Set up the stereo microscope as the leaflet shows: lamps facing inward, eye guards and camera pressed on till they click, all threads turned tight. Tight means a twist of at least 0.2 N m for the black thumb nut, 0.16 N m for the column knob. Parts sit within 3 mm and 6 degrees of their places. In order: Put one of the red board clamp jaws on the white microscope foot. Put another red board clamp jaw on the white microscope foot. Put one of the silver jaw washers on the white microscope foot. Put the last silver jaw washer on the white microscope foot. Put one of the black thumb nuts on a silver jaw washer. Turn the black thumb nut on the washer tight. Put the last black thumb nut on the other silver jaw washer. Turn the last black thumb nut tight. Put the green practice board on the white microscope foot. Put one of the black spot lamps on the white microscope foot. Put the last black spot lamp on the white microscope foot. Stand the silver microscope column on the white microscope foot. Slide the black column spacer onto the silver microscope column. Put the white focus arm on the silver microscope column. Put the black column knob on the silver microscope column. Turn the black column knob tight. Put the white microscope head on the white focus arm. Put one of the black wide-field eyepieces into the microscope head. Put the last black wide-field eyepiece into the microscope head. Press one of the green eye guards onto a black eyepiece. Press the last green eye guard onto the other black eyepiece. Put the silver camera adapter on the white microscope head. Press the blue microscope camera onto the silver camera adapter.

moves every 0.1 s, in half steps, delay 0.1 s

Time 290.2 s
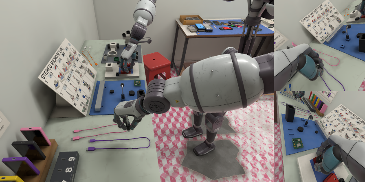C540 R480651494500600501432501427031t521532653i534584655m509584654e534547610 L487638362500600500594500466005t522456652i534433654m509429653e609531328

R496496500497476499500
hold
hold
hold
R500502500500494500500t500502500i500496500m500497500
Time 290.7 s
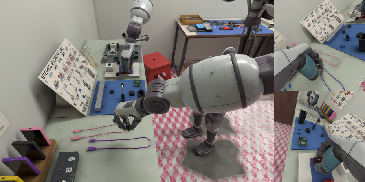C540 R480651494500600500449500414031t521532653i534584655m509584654e531540608 L487638362500600500594500466005t522456652i534433654m509429653e609531328

R500502500500488500500t500504500i500494500m500495500
Ri500494499
R500500500t500504500i500494499m500495500
Rt500499500i500494500m501495500
Rt500498500m501495500
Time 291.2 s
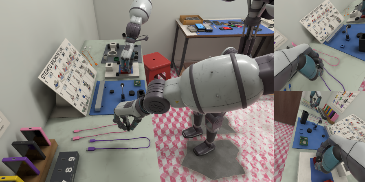C540 R480651494500600500453500412022t521536653i534577654m509579654e530539608 L487638362500600500594500466005t522456652i534433654m509429653e609531328

Ri499501500m500495500
Rt501505499i499497499m500498499
Rt502517496i498492497m499494497
Rt502522494i498489497m499491496
R500500500500506500500m499491496
